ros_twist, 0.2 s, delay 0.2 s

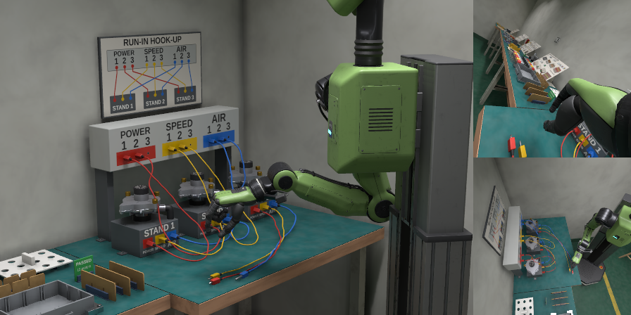R 387 -179 137, 42 -3 -91, 91 4 42, 10, tips 16 29 124, 15 65 125, 7 43 74, -10 40 66. Base. Camera 548 1677 733, -11 -97 -21, -99 12 -1

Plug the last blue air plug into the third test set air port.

twist: {linear: {x: -0.002, y: 0.007, z: -0.001}, angular: {x: 0.00, y: 0.00, z: 0.00}}
gripper: {position: 0.009}
thumb: {thumb_x: 0.000, thumb_y: 0.000, thumb_z: 0.000}
index: {index_x: 0.000, index_y: 0.000, index_z: 0.000}
middle: {middle_x: 0.000, middle_y: 0.000, middle_z: 0.000}
ring: {ring_x: 0.000, ring_y: 0.000, ring_z: 0.000}
cmd_vel: {linear: {x: -0.001, y: 0.000}, angular: {z: 0.00}}
